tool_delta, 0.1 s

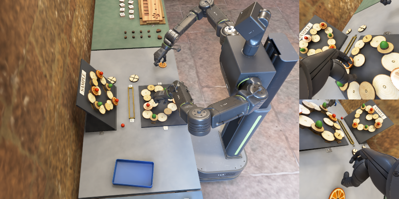R 74 1183 1174, 0 100 0, -82 0 -57, 17, tips 14 19 91, 14 60 92, 5 36 63, -8 34 56, -18 33 50. L 69 1167 860, 1 100 0, 92 -1 -40, 30, tips 13 -18 104, 20 -61 106, 5 -60 105, -9 -34 55, -18 -33 50. Base. Camera 1259, 0 80 60, 100 -1 0

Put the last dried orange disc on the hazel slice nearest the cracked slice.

R481475494500500500501t500500500i500500500m500500500r500500500l500500500 L481484490501500499499t500500500i500500500m500500500r500500500l500501499
